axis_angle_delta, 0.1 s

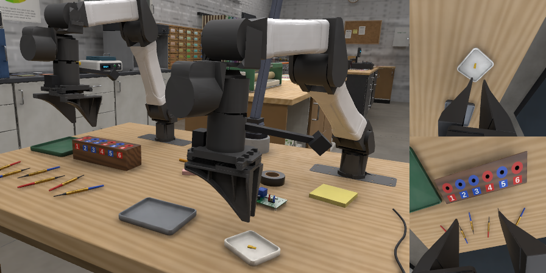R 398 -293 121, 4 0 -100, 1 100 1, 75. L 527 224 66, 4 -1 -100, 99 10 4, 20. Camera 961 411 293, -83 -51 -24, -53 85 2

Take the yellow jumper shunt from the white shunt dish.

right position: 0.0 0.0 0.0
left position: -0.2 0.0 0.0; rotation: 0.24 0.97 0.05 0.4
